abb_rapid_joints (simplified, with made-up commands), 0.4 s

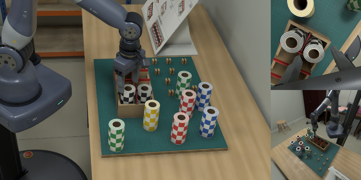R joints -31 23 98 0 58 32, 393 203 1004, 0 0 -100, -1 -100 0, 66. Torso joints 528. Base. Camera 1031 -662 1861, -44 63 -63, 79 61 6
MoveAbsJ [-31.4,23.4,98.1,-0.1,58.2,32.2], v10, fine, tool0;
g_MoveTo 65.7;
Set_torso [528.0];
Set_base [0.0,0.0,0.0];

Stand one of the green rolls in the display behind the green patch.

MoveAbsJ [-20.3,21.5,95.8,-0.1,62.5,21.1], v200, fine, tool0;
